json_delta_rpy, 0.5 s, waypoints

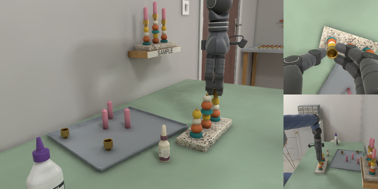R 567 -422 135, -1 1 -100, -1 100 1, 17, tips 0 -20 177, 15 19 178, -15 19 178. Base. Camera 461 391 343, 40 -87 -27, -91 -41 -4

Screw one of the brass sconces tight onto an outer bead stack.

{"arm": {"position": {"x": -2.6, "y": 1.0, "z": 0.0}, "rotation": {"roll": -0.4, "pitch": 0.0, "yaw": -53.6}, "grip": 0.01, "thumb": {"thumb_x": 0.0, "thumb_y": 1.9, "thumb_z": -0.9}, "index": {"index_x": 0.0, "index_y": -1.8, "index_z": -0.5}, "middle": {"middle_x": 0.0, "middle_y": -0.5, "middle_z": -0.2}}}
